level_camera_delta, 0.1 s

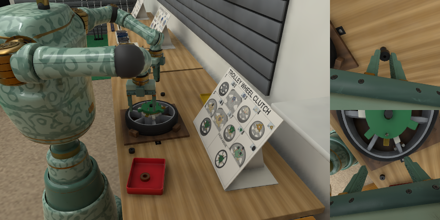R -98 555 946, 1 100 1, 100 -1 -2, 83. L -50 583 1318, 1 100 0, 33 -1 94, 22. Base. Camera 679, -1 51 86, 100 1 0

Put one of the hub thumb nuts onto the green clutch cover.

R480518440500497501465 L490488440499471501478 B500500500
